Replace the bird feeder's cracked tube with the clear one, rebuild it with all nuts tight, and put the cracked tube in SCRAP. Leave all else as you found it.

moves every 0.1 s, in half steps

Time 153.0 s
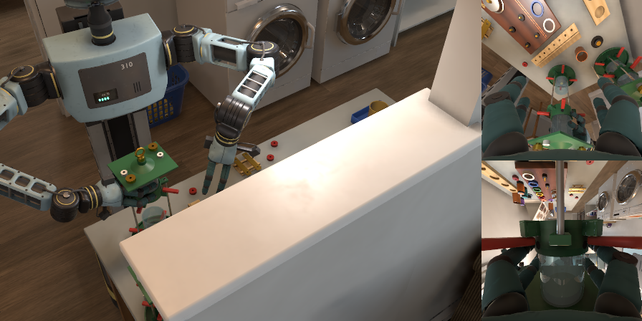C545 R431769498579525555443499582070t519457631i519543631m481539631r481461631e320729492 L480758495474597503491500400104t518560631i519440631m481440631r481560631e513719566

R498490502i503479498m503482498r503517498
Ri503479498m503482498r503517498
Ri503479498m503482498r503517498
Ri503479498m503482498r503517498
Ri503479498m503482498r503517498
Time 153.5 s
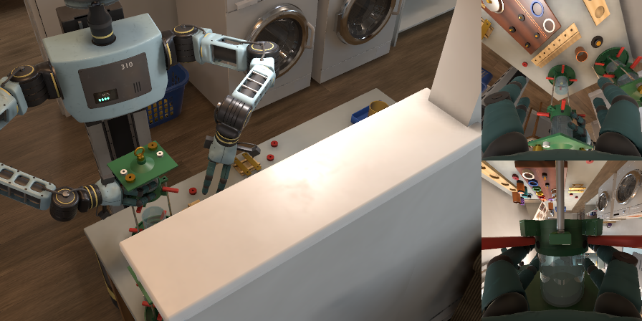C545 R431768498579525556443499582070t519457631i519543631m481539631r481461631e319728493 L480758495474597503491500400104t518560631i519440631m481440631r481560631e513719566

Ri503479498m503482498r503517498
Ri503479498m503482498r503517498
Ri503479498m503482498r503517498
Ri503479498m503482498r503517498
Ri503479498m503482498r503517498
Ri503479498m503482497r503517497
Ri503479498m503482497r503517497
Ri503479498m503482498r503517498
Ri503479498m503482498r503517498
Ri503479498m503482498r503517498
Ri503479498m503482498r503517498
Ri503479498m503482498r503517498
Ri503479498m503482498r503517498
Ri503479498m503482498r503517498
Ri503479498m503482498r503517498
R495498503i503479498m503482498r503517498
Ri503479498m503482498r503517498
Ri503479498m503482498r503517498
R496500501i503479498m503482498r503517498
Ri503479498m503482498r503517498
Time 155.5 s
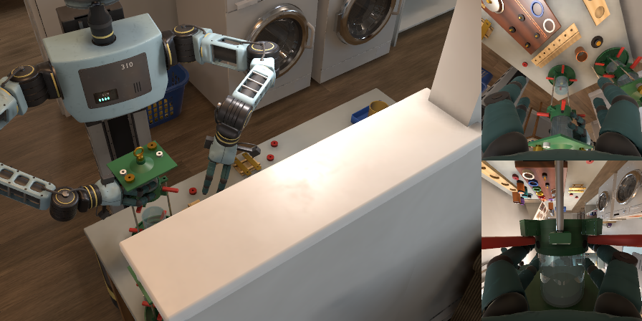C545 R431768498580525555443499582070t519457631i519543631m481539631r481461631e319728493 L480758495474597503491500400104t518560631i519440631m481440631r481560631e513719566

R496502501i503479498m503482498r503517498
R498504502i503479498m503482498r503517498
R498504502i503479498m503482498r503517498
R498504502i503479498m503482498r503517498
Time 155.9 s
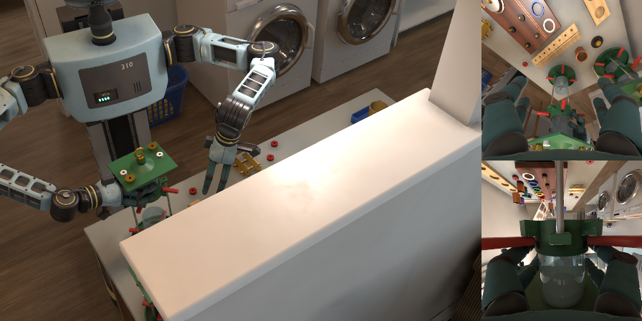C545 R431769498580525555443499582070t519457631i519543631m481539631r481461631e319729493 L480758495474597503491500400104t518560631i519440631m481440631r481560631e513719566

R496502501i503479498m503482498r503517498
Ri503479498m503482498r503517498
Ri503479498m503482498r503517498
Ri503479498m503482498r503517498
Ri503479498m503482498r503517498
Ri503479498m503482498r503517498
Ri503479498m503482498r503517498
Ri503479498m503482498r503517498
Ri503479498m503482498r503517498
R496500501i503479498m503482498r503517498
R496498501i503479498m503482498r503517498
R496496501i503479498m503482498r503517498
R496492501i503479498m503482498r503517498
R496490501i503479498m503482498r503517498
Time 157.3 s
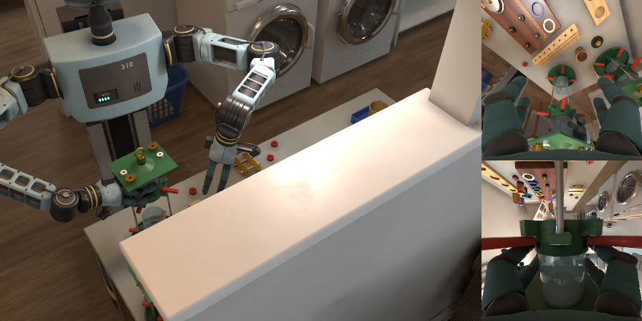C545 R431769498579525555443499582070t519457631i519543631m481539631r481461631e319729493 L480758495474597503491500400104t518560631i519440631m481440631r481560631e513719566

Ri503479498m503482498r503517498
Ri503479498m503482498r503517498
Ri503479498m503482498r503517498
Ri503479498m503482498r503517498
Ri503479498m503482498r503517498
Ri503479498m503482498r503517498
Ri503479498m503482498r503517498
Ri503479498m503482498r503517498
Ri503479498m503482498r503517498
Ri503479498m503482498r503517498
Ri503479498m503482498r503517498
R498498502500500502500i503479498m503482498r503517498
